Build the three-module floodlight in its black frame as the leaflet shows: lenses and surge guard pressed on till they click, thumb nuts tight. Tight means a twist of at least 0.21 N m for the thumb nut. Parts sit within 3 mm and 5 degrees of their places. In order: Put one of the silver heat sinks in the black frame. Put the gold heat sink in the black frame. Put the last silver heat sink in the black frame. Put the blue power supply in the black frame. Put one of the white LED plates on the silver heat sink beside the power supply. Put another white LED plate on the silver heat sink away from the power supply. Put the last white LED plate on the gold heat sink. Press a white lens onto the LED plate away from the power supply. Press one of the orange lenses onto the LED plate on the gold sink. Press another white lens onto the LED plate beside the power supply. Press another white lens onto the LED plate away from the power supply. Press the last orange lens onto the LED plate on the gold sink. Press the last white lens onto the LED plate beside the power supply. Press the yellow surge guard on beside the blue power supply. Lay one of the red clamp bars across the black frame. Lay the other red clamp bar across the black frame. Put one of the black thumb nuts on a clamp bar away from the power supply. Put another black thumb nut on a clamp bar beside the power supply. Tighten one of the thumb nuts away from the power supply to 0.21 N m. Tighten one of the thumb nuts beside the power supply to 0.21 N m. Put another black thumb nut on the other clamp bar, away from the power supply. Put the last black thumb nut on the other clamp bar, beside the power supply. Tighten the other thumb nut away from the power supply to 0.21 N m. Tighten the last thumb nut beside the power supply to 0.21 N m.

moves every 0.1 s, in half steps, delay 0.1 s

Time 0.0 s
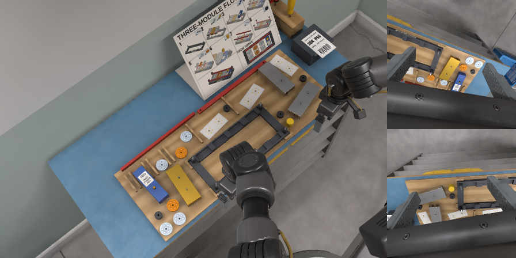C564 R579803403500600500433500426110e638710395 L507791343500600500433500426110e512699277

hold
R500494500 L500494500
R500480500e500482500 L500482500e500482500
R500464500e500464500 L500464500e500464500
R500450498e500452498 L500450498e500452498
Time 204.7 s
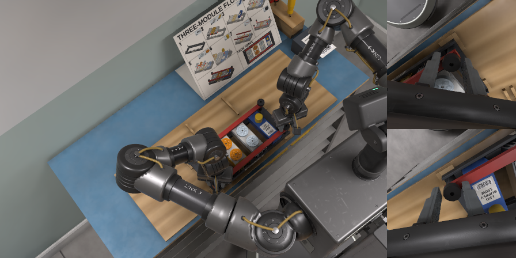C564 R554856421500600500409500459033e582748460 L489857370500600500400500508036e440759349

R502500500500544498500 L502500500500546500500e500494502
R502500500500588498500 L500500500500588500500
R502500500500610500500e502506502 L500500500500608500500
R502500500500614500500 L500500500500612500500
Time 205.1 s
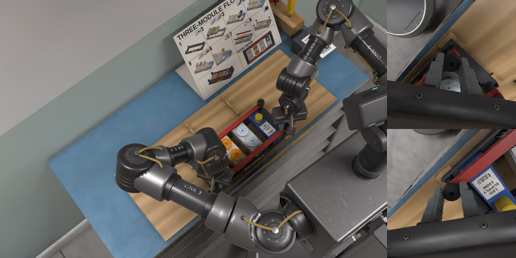C564 R554856421500600500400500494027e582749460 L489857370500600500410500544025e440759349

R502500500500612500500 L500500500500612500500
R504500500500612500500 L500500500500612500500
R504500500500614500500e504508504 L500500500500614500500e500500500
R504500500500614500500 L500500500500614500500
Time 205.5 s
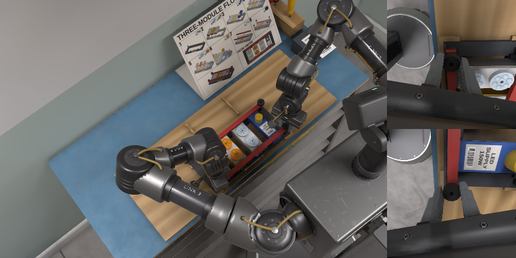C564 R553856421500600500425500567027e583751461 L489857370500600500467500595025e440760349

R504500500500614500500 L500500500500614500500
R504500500500612500500e502508502 L500500498500612500500
R506500499500612500500 L500500498500612500500
R506500499500612500500 L500500498500612500500e500498500
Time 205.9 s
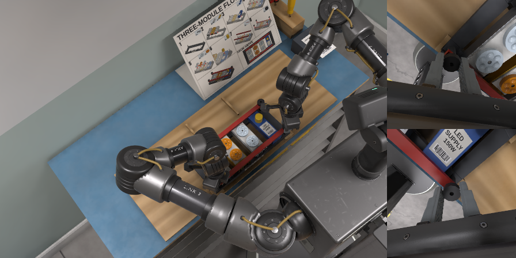C564 R553857421499600500495500600027e584752462 L489857370500600500545500589025e440760349

R506500497500614498500 L500500498500614500500
R504500498500614498500 L500500500500614500500
R502500498500614498500e498506500 L500500500500614500500
R500500500500614500500 L500500500500614500500
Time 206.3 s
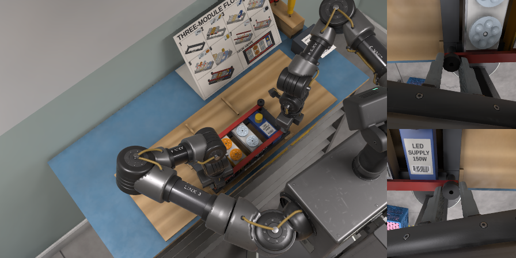C564 R554857421500600500568500574025e585754462 L489857370500600500595500531025e440761349

R500502500500614500500 L500500500500614500500e500500500
R502502500500614500500 L500500498500614500500
R502502502500616500500e502508502 L500500498500616500500
R502500502500614500500 L500500498500614500500
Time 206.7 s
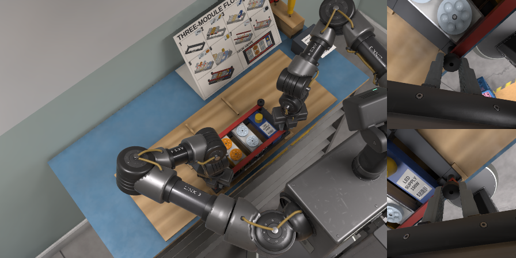C564 R554857421499600500600501504025e585756463 L489857370500600500589500454025e440761349

R502502502500614500500 L500500498500614500500e502500502
R504502502500616500500 L500500498500616500500
R504502502500616500500e502506502 L500500498500616500500
R504502500500610500500 L500500500500610500500
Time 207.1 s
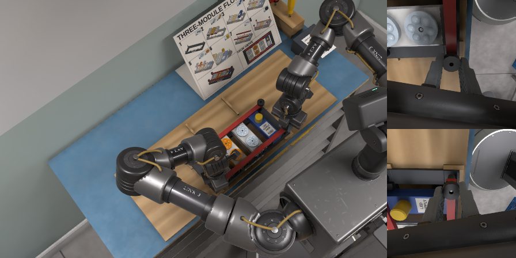C564 R553857421499600500573501432025e586758463 L489857370500600500530500405025e439762348

R504502500500572498500 L500500500500572500500
hold
hold
hold
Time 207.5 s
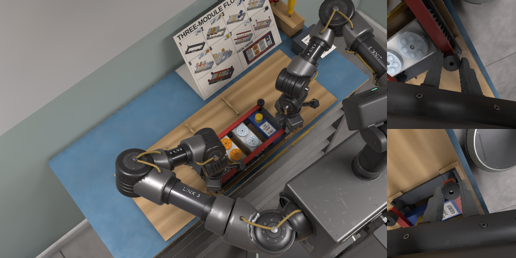C564 R553857421500600501540501409025e585758463 L489857370500600500490500400027e439762348

hold
R504500500498504500513 L502498500500502500511
R504498500
hold
R504496500500502500500 L502494500
R502486500 L502484500
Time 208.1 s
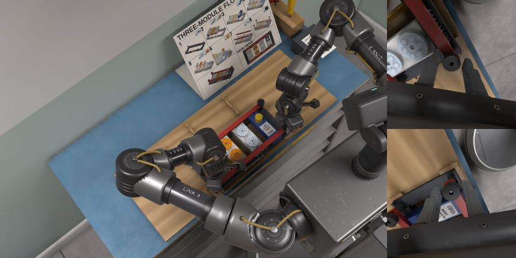C564 R554856421500600500539500408038e586758463 L489857370500600500490500401038e439762348

R500472498 L500472498
R502448500 L498450496
R508430503500500500522 L493432493500500502522e503424488
R521420512 L486420483e497412468
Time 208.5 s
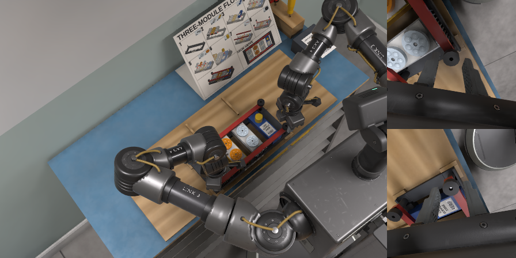C564 R554851421500600500539500408038e587754463 L489851369500600500489500401038e439758347

R536424519 L479424472498502500500e501394452
R536444519 L481444472e525360465
R527468513 L482468478e556346493
R521480514 L482478484e569360507
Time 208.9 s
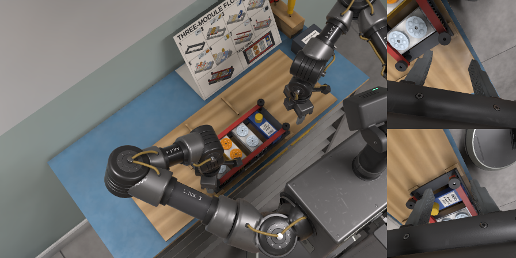C564 R560836424500600501539501408060e596741465 L486837365500600500488500401060e441736340

R521484514 L487484491e549414503
R519484512 L491492495e522462500
hold
hold
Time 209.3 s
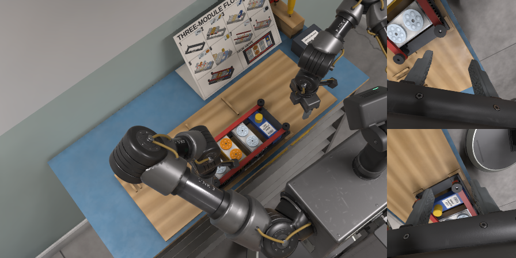C564 R564833426500600500539501408060e602738466 L484833363500600500488500401060e450716341

hold
hold
hold
R502500500
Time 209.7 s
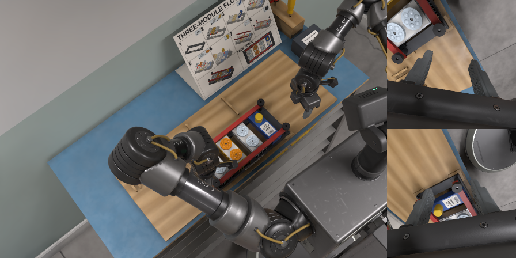C564 R564832427500600500539500408060e602738467 L483834362500600500489500401060e450716341

hold
L500500500
hold
hold
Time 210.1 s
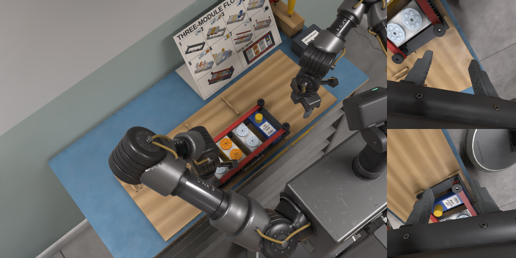C564 R564832427500600500539500408060e602738467 L483834362500600500489500401060e450716341

hold
hold
hold
hold
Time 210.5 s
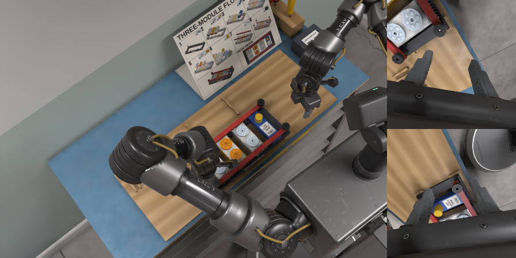C564 R564832427500600500539500408060e602738467 L483834362500600500489500401060e450716341

hold
hold
hold
hold
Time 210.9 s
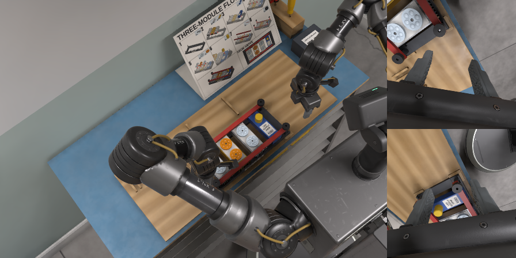C564 R564832427500600500539500408060e602738467 L483834362500600500489500401060e450716341

done
